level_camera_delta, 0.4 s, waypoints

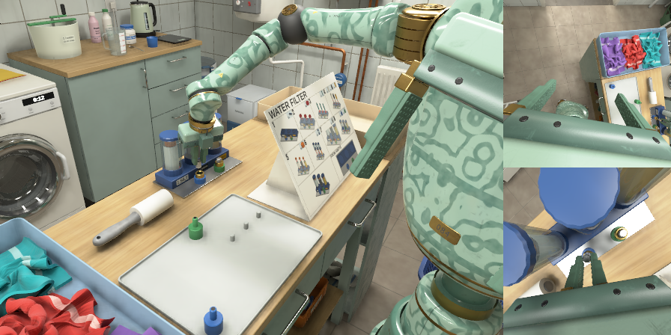R -133 515 913, -13 96 23, 87 -1 50, 14. L 129 155 210, -41 91 -11, -52 -13 85, 110. Base. Camera 598, 1 51 86, 100 -3 0

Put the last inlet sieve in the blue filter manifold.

R502519497501500499496 L500500500500500499500 B500500500
